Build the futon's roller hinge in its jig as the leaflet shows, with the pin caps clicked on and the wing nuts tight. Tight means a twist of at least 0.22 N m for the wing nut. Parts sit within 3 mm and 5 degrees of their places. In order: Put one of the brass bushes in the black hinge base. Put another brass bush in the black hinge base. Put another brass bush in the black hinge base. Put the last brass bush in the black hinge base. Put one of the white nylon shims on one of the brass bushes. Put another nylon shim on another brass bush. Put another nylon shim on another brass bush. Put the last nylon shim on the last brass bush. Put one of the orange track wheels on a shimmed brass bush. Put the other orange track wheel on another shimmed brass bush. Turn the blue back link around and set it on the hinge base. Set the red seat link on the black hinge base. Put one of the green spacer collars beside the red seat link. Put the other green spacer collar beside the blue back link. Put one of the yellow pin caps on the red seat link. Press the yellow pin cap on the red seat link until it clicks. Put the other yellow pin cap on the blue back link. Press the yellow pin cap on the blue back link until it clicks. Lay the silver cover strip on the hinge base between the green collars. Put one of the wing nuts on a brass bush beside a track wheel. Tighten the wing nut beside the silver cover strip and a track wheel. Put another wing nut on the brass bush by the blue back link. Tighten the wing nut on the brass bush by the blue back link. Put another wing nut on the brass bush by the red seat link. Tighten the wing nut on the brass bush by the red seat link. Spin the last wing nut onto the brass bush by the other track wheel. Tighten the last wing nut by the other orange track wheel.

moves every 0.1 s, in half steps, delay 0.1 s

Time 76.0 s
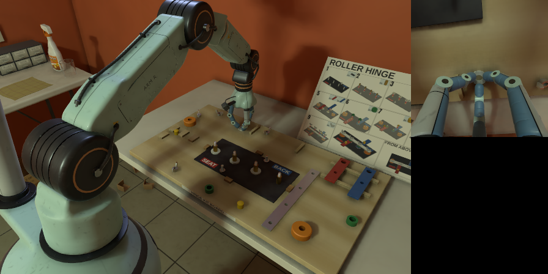C534 R527649490500600500478500598017t500484646i515507646m486508646e487541427

R500464498
R505442485
R509432465
R517444436
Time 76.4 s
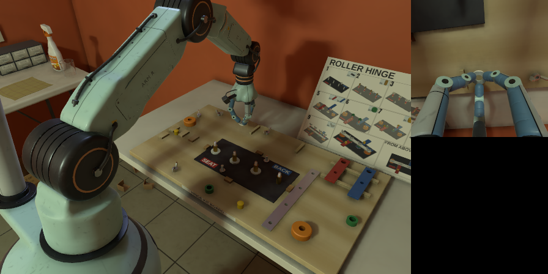C534 R528638486500600501478499598017t500484646i515507646m486508646e486532423

R522470413
R527486401
R527496399
R528500395
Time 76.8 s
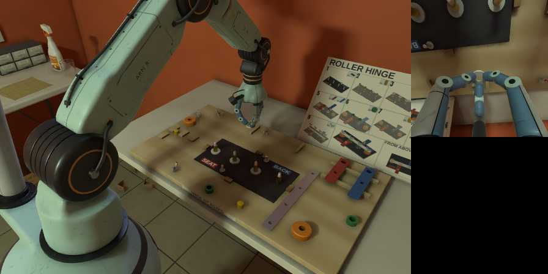C534 R533634469500600501478499598017t500484646i515507646m486508646e487523414

R527500397
R527498397
R527500397
R525500399
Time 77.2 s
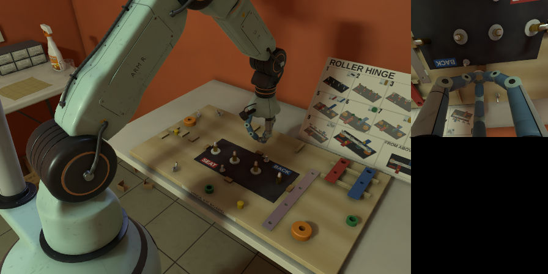C534 R539634446500600501478499598016t500484646i515507646m486508646e489515403

R527500399
R527502401
R523508411498500502500
R519518430
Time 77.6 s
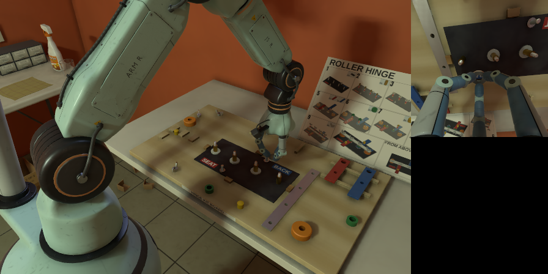C534 R544634424500600501478499598016t500484646i515507646m486508646e492510394

R512524453
R505526475
R502524492
R500514500
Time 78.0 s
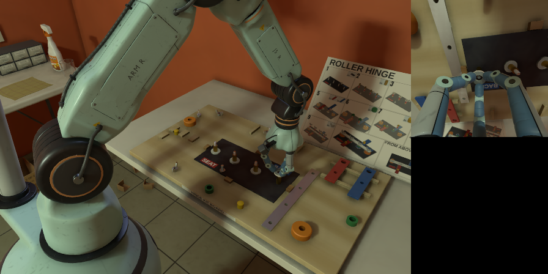C534 R547639415499600500478500598016t500484646i515507646m486508646e495511390

hold
hold
R500500502
hold
hold
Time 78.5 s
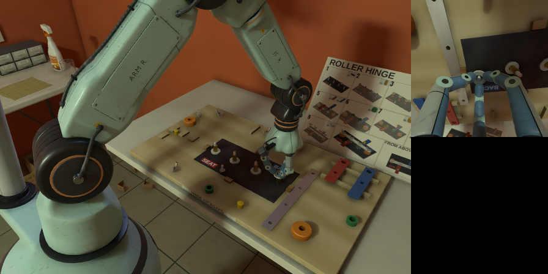C534 R547641416500600500478500598016t500484646i515507646m486508646e496512390

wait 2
R500502500
R500504502
R500506502
R500508500
R500510500
